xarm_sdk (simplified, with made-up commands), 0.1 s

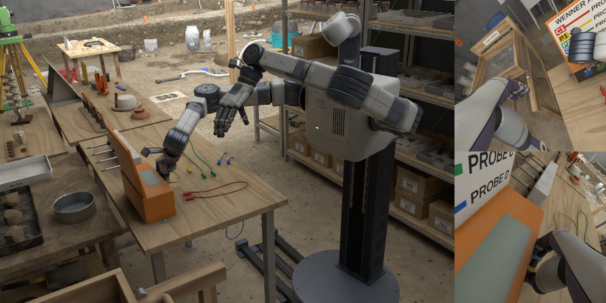R 604 -370 853, 7 -2 -100, -20 -98 1, 7, tips 12 36 124, 22 58 124, 6 58 125, -10 43 56, -22 42 51. L 489 -95 1109, 0 0 -100, -100 0 0, 96, tips 15 12 123, 21 -106 124, 4 -106 125, -13 -107 122, -28 -104 102. Base. Camera 1256 889 1600, -55 -73 -42, -78 63 -7
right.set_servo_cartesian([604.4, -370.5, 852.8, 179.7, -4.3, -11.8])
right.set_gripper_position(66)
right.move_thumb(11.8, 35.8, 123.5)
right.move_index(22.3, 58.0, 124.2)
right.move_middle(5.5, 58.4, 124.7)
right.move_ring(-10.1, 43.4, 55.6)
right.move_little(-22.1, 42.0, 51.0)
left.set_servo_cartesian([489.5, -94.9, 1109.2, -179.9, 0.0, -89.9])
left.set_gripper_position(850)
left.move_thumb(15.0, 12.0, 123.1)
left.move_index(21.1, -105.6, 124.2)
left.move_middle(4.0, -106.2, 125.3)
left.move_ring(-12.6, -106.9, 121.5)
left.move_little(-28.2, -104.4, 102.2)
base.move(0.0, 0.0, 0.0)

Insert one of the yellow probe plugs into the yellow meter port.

right.set_servo_cartesian([611.6, -368.3, 851.1, 179.9, -4.7, -12.7])
right.set_gripper_position(0)
right.move_thumb(17.0, 61.7, 112.7)
right.move_index(20.9, 45.5, 119.0)
right.move_middle(5.4, 44.8, 117.6)
right.move_ring(-10.4, 42.8, 55.7)
right.move_little(-21.7, 42.1, 51.1)
left.set_servo_cartesian([491.3, -94.9, 1108.3, -180.0, -0.1, -89.9])
base.move(0.1, 0.2, 0.0)
